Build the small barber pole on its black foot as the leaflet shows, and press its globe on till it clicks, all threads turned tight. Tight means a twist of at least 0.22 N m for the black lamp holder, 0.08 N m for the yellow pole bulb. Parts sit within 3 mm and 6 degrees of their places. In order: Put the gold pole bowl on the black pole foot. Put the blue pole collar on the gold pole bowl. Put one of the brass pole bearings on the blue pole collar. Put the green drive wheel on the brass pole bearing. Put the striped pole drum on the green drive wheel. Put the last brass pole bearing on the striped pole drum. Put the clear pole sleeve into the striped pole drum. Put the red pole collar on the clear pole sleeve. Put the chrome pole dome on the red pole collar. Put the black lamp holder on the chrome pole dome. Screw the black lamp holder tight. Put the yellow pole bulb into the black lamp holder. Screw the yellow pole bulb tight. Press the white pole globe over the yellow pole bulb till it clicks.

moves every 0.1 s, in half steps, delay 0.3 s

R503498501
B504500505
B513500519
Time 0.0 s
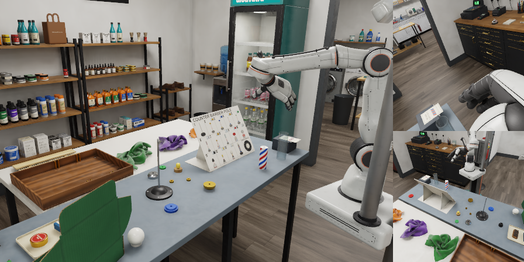C518 R594575613491564576599513502136t521485675i530648677m506649678r482650673l460647646e665524531

B525501537
B536502552
B542502561
R499502503 B544502563
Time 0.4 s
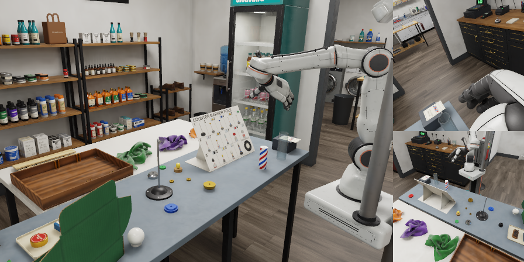C518 R586575612486564576599513508136t521485675i530649677m506649678r482650673l460647646e662524534

B540502559
B532502548
B521501532
B509500514
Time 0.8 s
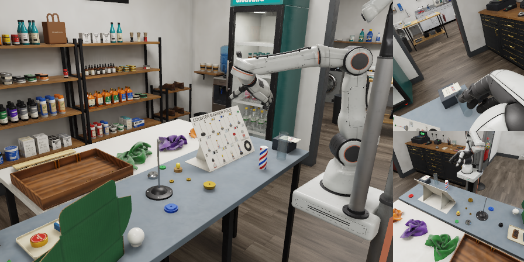C518 R559575609473564572596512525136t521484675i530648677m506649678r482650673l460647646e647524545

hold
hold
hold
hold
